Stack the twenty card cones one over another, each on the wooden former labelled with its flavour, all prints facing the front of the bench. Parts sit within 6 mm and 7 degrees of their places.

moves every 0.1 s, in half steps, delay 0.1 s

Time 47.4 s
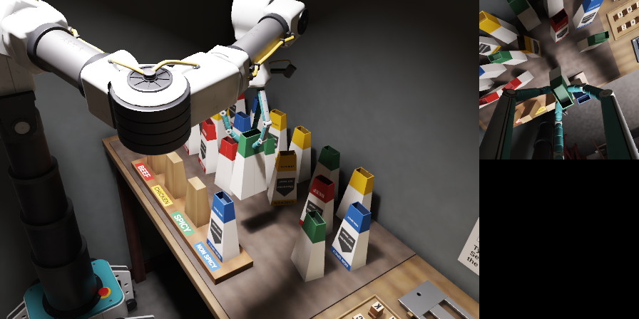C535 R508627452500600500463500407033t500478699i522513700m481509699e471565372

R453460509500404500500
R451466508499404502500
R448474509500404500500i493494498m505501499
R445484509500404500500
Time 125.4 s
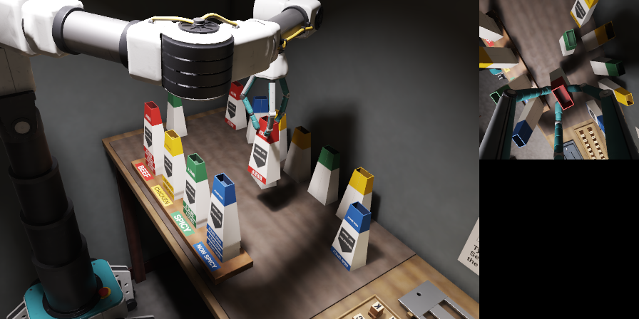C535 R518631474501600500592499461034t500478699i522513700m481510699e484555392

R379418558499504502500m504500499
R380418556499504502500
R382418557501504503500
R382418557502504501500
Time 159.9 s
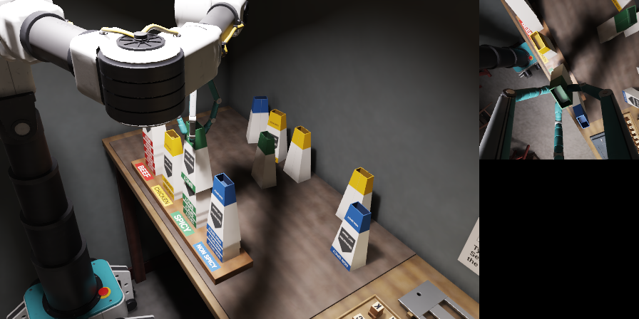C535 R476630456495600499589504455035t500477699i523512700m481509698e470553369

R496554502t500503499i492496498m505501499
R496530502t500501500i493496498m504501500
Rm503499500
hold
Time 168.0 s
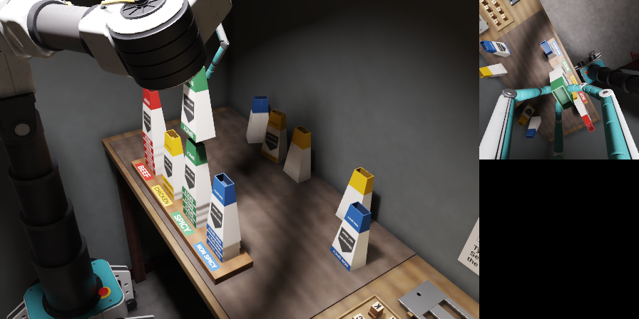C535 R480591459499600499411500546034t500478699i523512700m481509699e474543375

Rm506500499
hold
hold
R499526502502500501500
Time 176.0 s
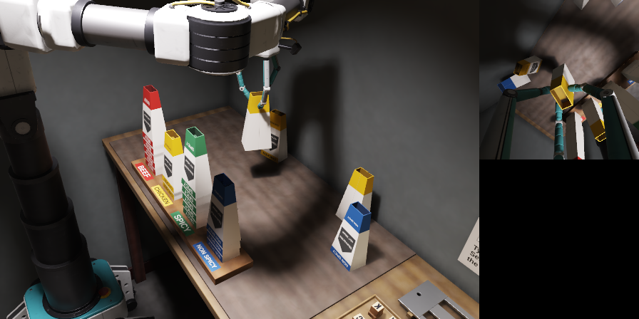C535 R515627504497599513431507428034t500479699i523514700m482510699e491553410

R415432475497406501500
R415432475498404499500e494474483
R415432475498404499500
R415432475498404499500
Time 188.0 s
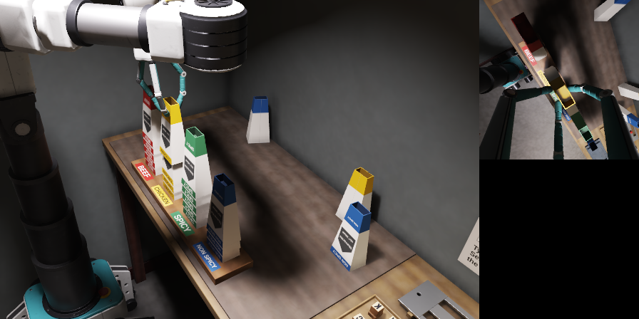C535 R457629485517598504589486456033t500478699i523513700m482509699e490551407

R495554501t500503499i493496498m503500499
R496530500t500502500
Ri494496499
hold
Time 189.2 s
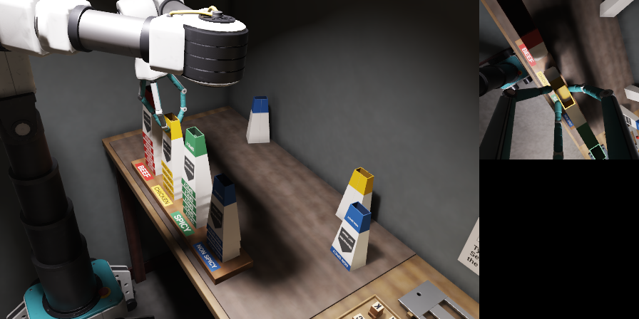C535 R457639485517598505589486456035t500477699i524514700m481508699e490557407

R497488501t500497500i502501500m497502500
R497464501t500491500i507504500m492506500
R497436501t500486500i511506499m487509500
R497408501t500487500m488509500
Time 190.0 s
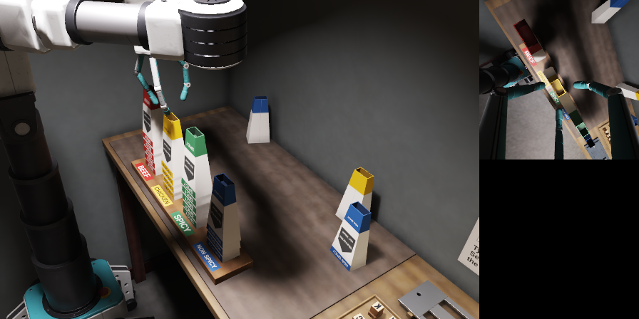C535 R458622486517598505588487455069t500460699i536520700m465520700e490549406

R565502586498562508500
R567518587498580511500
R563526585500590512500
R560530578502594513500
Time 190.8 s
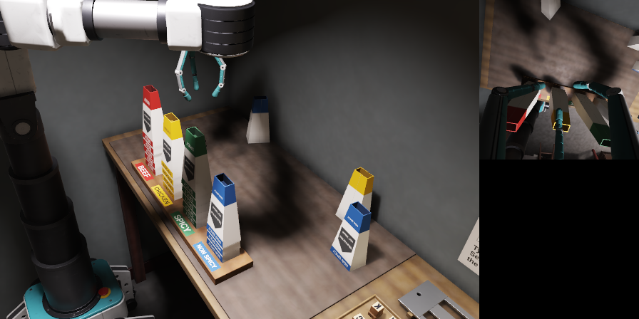C535 R477627510503600495526494404069t500460699i536520700m465520700e493553427

R557532572509596508500
R557532572512596507500
R558532570513596505500
R558532570514596504500
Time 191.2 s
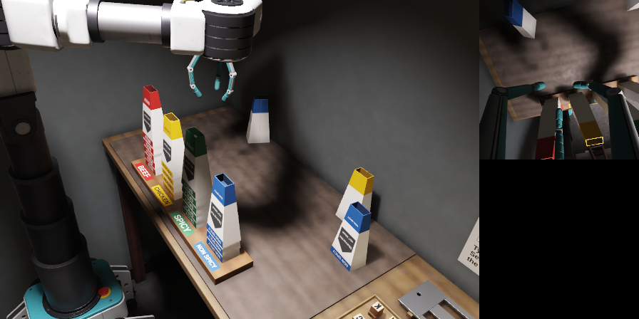C535 R486633521496600499474498403069t500460699i536520700m465520700e493557433

R557532569512596503500
R556532571513596501500
R553532571513596501500
R553532571515596498500e496516537
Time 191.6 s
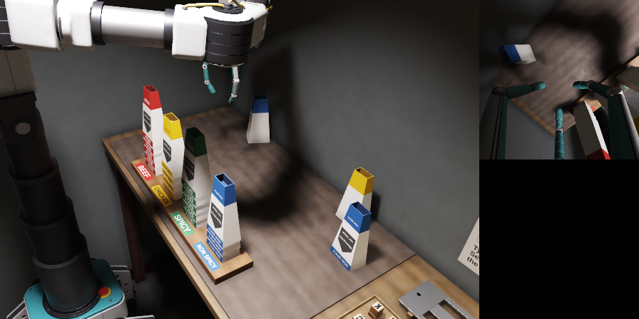C535 R496638533496600508430503429069t500460699i536520700m465520700e493562438

R553532571514596497500
R551532570513596494500
R550532572514596492500
R551532575512596491500
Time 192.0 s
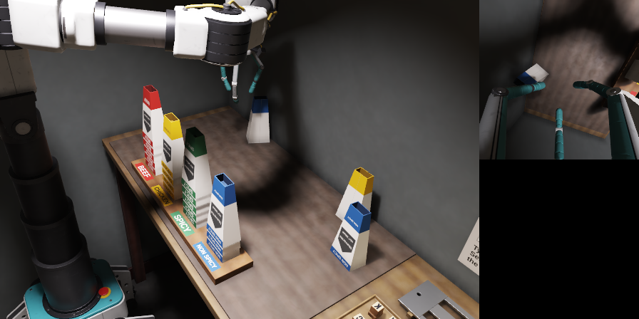C535 R505643545504599515404508474069t500460699i536520700m465520700e492564444

R552532576511594490500
R559532584509586489500
R564532592508574491500
R559526584505550491500
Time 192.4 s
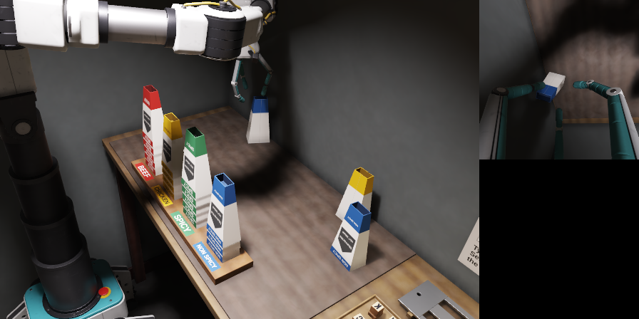C535 R515649557516597515403512523069t500460699i536520700m465520700e489566456

R548520568503528495500
R529510541
R514504520
hold
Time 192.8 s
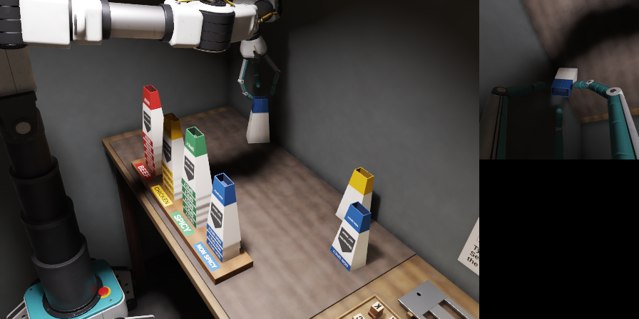C535 R523652567521597514409514539069t500460699i536520700m465520700e484568471

hold
hold
hold
R497534501t500505500i495497500m505497500
R497564501t500511500i490494500m510494500
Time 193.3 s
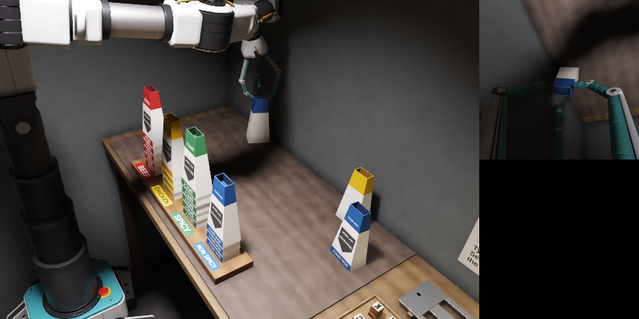C535 R523652568521597514409514539069t500460699i536520700m465520700e483568472

R496576500t500512500i489494500m511494500
R497562501t500512500i489494500m511494500
R496536500t500503500i495498499m505497499
Rt500506499i492495498m508495498
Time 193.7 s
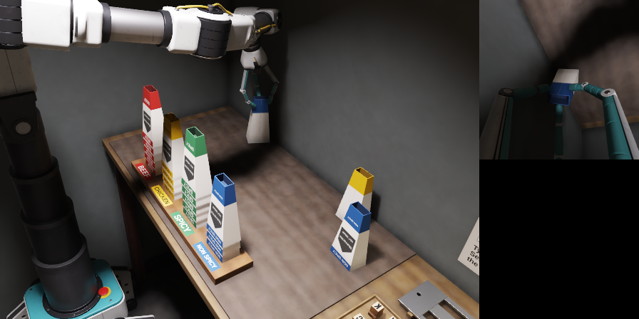C535 R523662568521597514409514539043t500473699i524514700m476514700e482573474

Rt500503500i497499500m501499500
Rt500504499i495497499m506497499
Rt500504499i494497499m508496498
R497496498t500505499i493497498m509495498
R496474488
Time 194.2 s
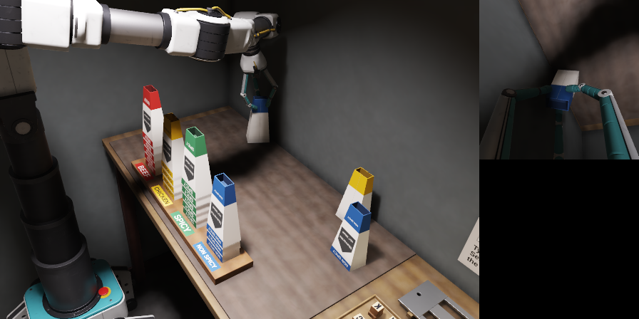C535 R523665567521597514409514539035t500477699i520510699m477512700e481574474

R491448472498498499500
R488424442499492497500m509495498
R481414414500482500500
R479412392500470500500
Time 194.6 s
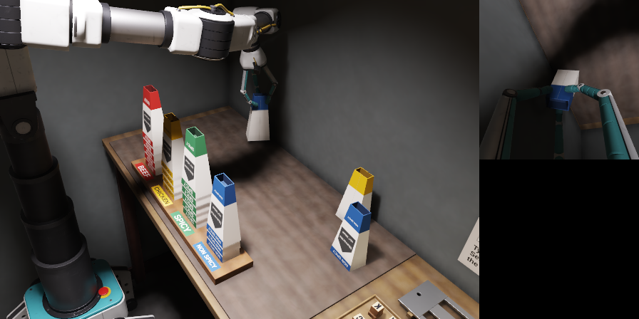C535 R523661565521597514409515539033t500478699i518509699m478513700e484571469

R475416378499458502500
R473420374499448502500
R474422372497440501500
R474424372497436501500
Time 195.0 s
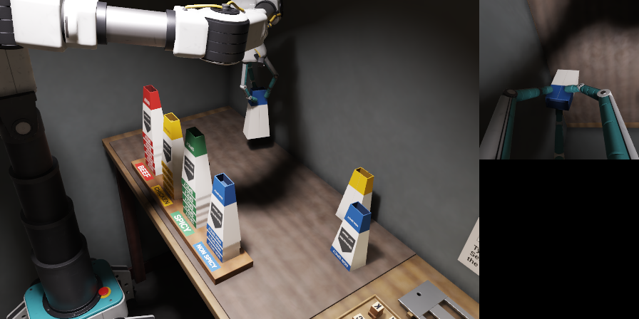C535 R520646546519596518403515520033t500478699i519509699m478513700e492565446

R476422373498436499500
R473424374497436501500
R473422374499436502500
R475422375499434502500
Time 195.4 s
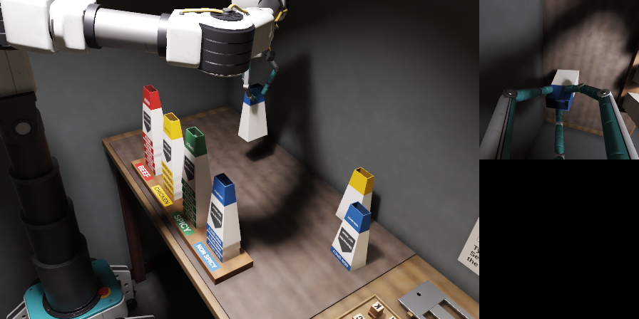C535 R516634527512597523402516486033t500478699i519509699m478513700e493560422

R475422375500434500500
R475424375498434499500e464474378
R475424375498434499500
R476422376498434499500
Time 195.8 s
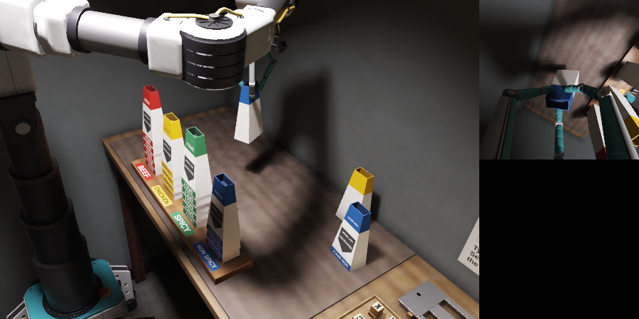C535 R512623507504597526413516453033t500478699i519509699m478513700e488557402

R476424376497436501500
R476424376499436502500
R475422378500436500500i494500499m508494498
R474422377500434500500
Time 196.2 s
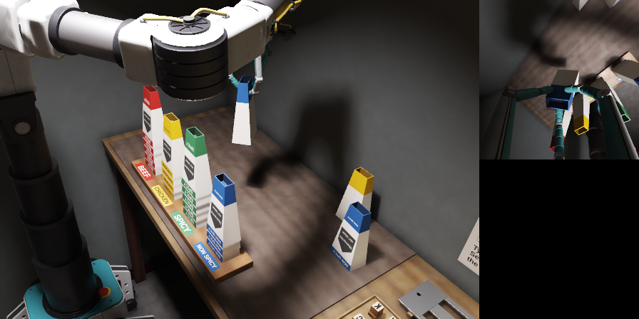C535 R509613490497597525431516429033t500478699i519509699m478513700e482553387

R474424377498434499500
R475428375498434499500
R475434375498434499500
R473454370500436500500
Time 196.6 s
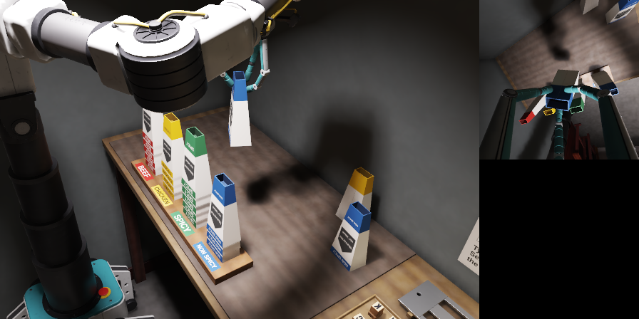C535 R505600468488597522464516408033t500478699i518509699m477512700e474551375

R472476364500442500500
R470502363499454502500
R470516370499468502500
R474522391
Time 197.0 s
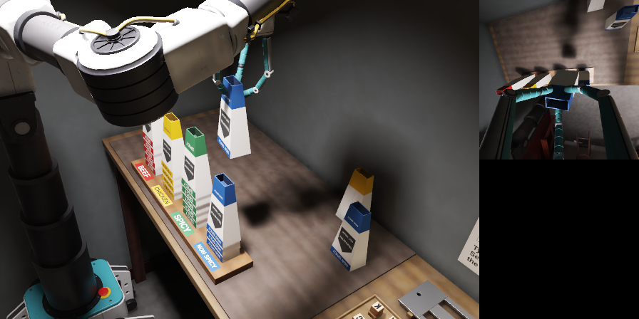C535 R501595446482597518495517402033t500478699i518509699m477512700e465550364

R479520415498490499500
R485512447498496499500
hold
R495500492
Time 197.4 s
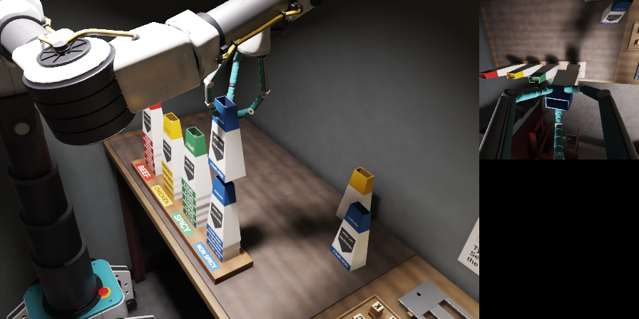C535 R497598431480597516503517401033t500478699i518509699m477512700e455551355

hold
hold
hold
R498524503498496503500
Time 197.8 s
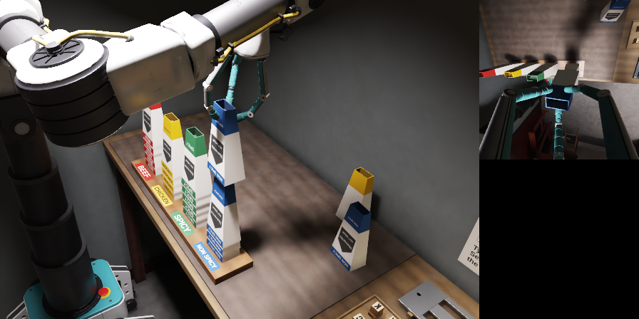C535 R497599430480597515503516401033t500478699i518509699m477512700e454551355

R500556504495494504500
R500594504495492504500
R500620504
R497636501499496502500
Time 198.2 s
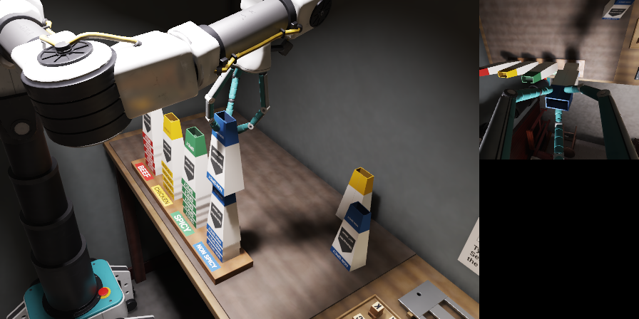C535 R497608430478597513506514401033t500478699i518509699m477512700e455551355

R496640500
R496628500
R496610500
R496580500
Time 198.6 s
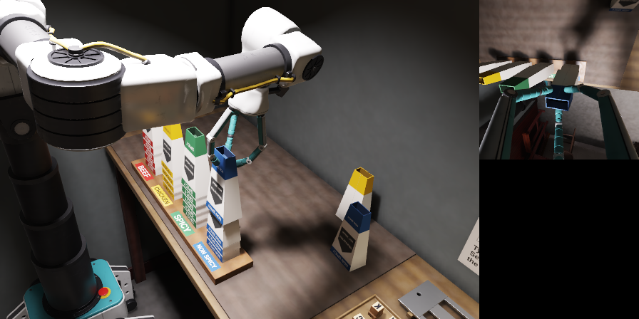C535 R497627430477597512507514401033t500478699i518509699m477512700e455553355

R496554500
hold
R496512502
hold
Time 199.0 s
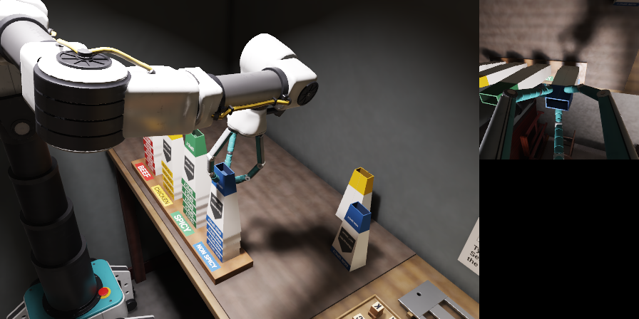C535 R497638430477597512507514401033t500478699i518509699m477512700e455554355

hold
hold
R497498501i496499499m509496498
R497500501t500498500i501502500m504498499
Rt500488500i510507500m495504499
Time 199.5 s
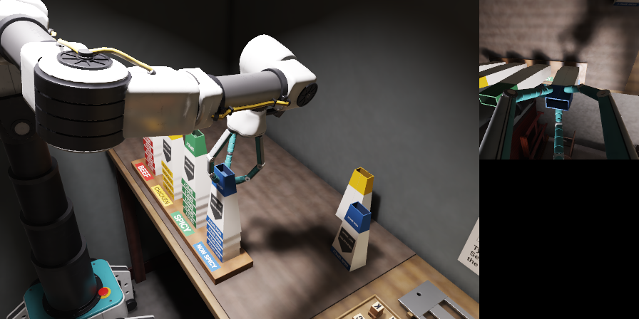C535 R497639430477597512507514401033t500478699i518509699m477513700e455554355

R497498501t500482501i516511501m488507500
R497494501t500484501i516511501m487508500
R497488501t500492500i509506500m491505500
R497462501i503502500m497502500
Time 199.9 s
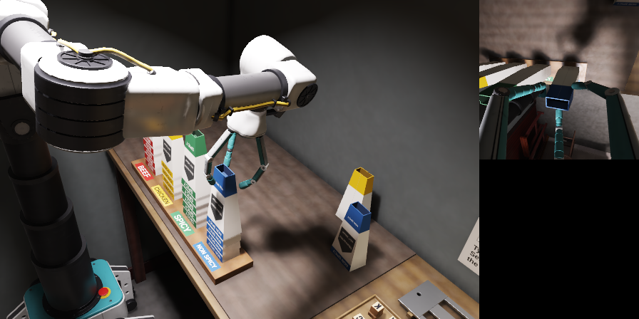C535 R497639430477597512507514401063t500461700i532518700m468519700e455554356

R496432502
R496402502
R499390502
R521410501
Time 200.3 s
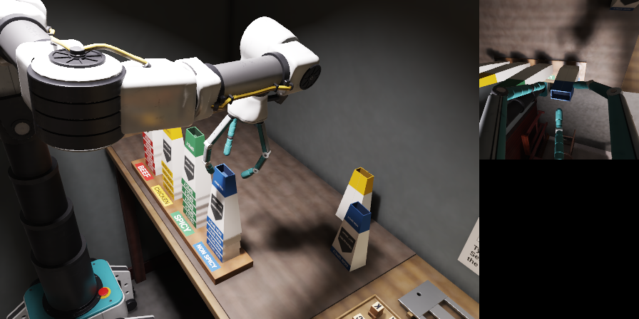C535 R498629430478597512507514401069t500459699i535520699m464521700e454553355

R547444500498502499500
R582484500499504495500
R605512500496506491500
R618532501497506486500
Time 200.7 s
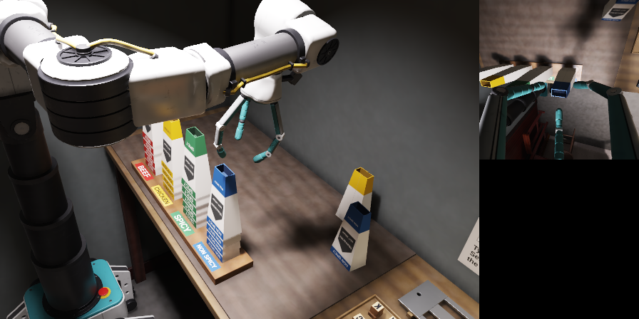C535 R506621430479597512506514401069t500459699i535520699m464521700e457553357

R620546502496506484500
R622554503494508483500
R621558500494508483500
R621560500495508481500
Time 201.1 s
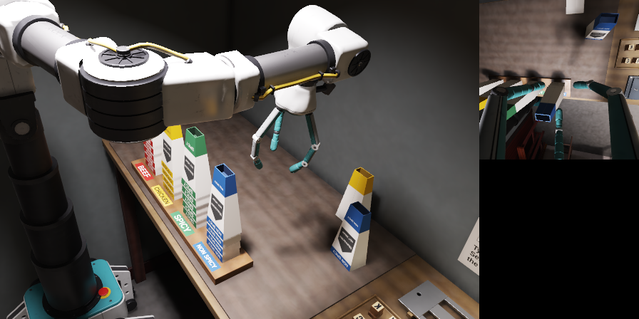C535 R526628430486598511503511401069t500459699i535520699m465521700e465556364

R621558500495508481500e548518557
R620558502495508481500e547516561
R621558500493510480500
R620558502492510481500
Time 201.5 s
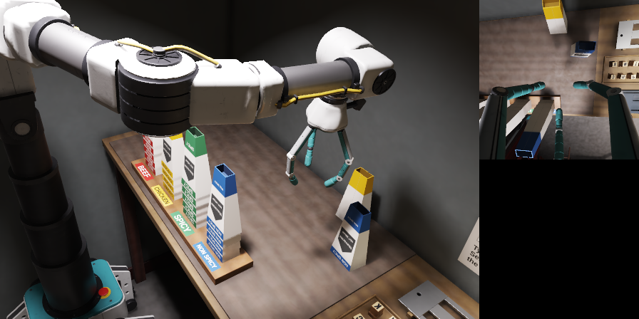C535 R546638430495599509499509400069t500459699i535520699m465521700e473559373

R620558502492508481500
R616560502495506485500
R609558500497506486500
R589550500
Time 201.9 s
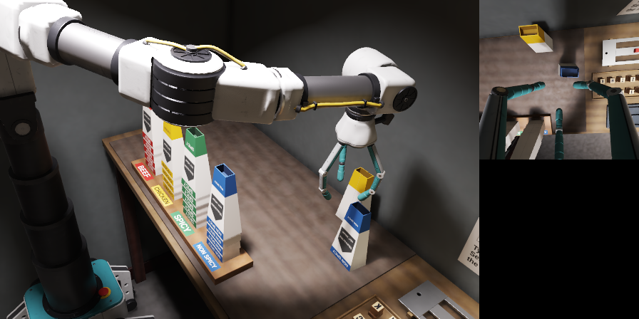C535 R566647430503600506496506400069t500459699i535520699m465521700e481563386

R566538500
R537524501
hold
hold
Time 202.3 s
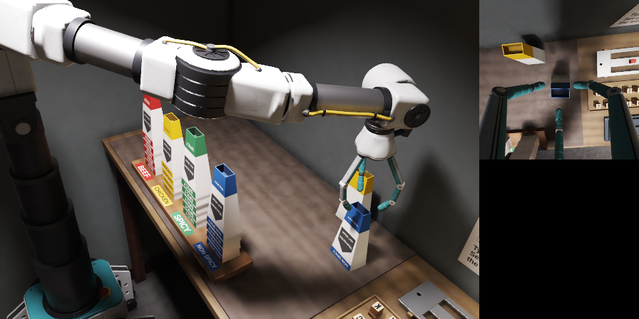C535 R577654430506600505494506400069t500459699i535520699m465521700e486567399

hold
R497496501
hold
hold
hold
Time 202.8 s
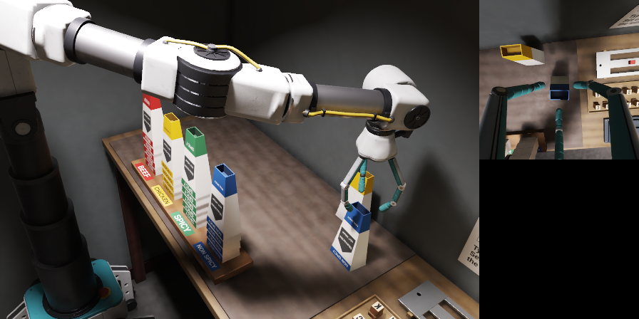C535 R578654430507600505494505400069t500459699i535520699m465521700e487567400

hold
hold
R493494500
hold
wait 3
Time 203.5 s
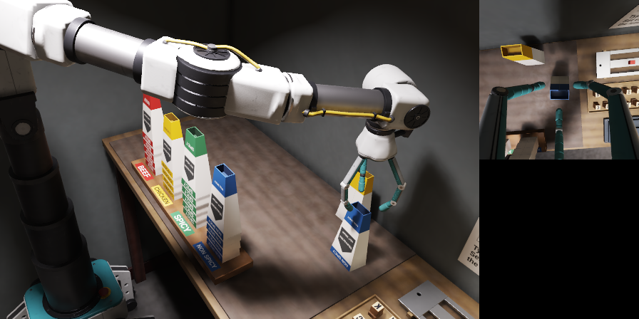C535 R577654430507600505494505400069t500459699i535520699m465521700e487567400

R495526501t500502500i498499500m503498500
R495554501498502499500t500508500i493496500m507496500
R493564500t500512500i490494500m511494500
R495552501t500512500i490494500m511494500
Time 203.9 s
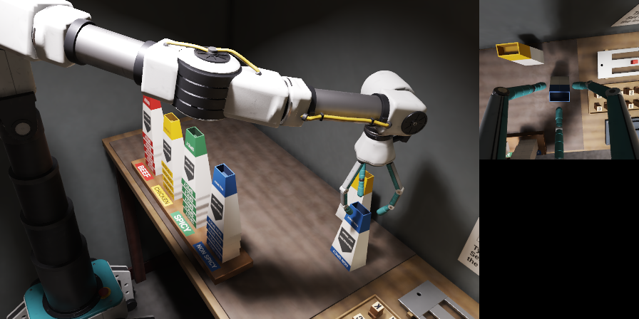C535 R577659430507600505494505400060t500464699i532518700m469518700e487568401

R495528501t500511500i490494500m510494500
R493512500t500504499i494497498m506496498
Rt500501500i499499500m501499500
Rt500501500i498500500m502499500
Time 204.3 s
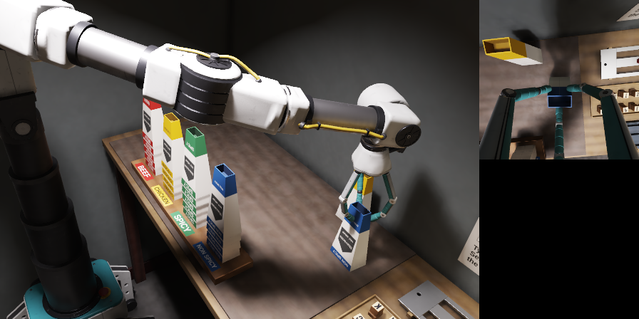C535 R577664430507600504493505400038t500475699i522512699m478513700e487572403

Rt500506499i493497499m507496499
R495492501i492496498m509495498
R486468501i494498499m507496498
R474438501
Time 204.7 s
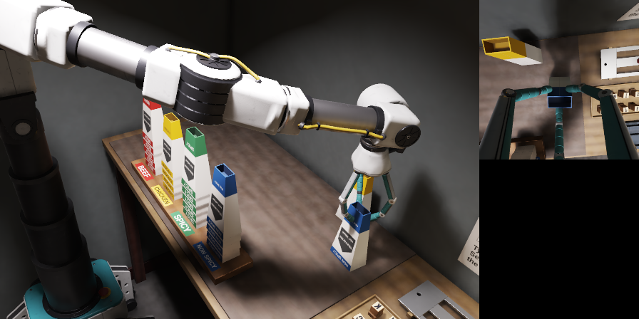C535 R577664430507600504493505400035t500477699i520510699m478513700e487572403

R453406500i496501500m507495498
R430386500500498500500
R413376501500496500500
R401376501501496503500i495500499m508494498
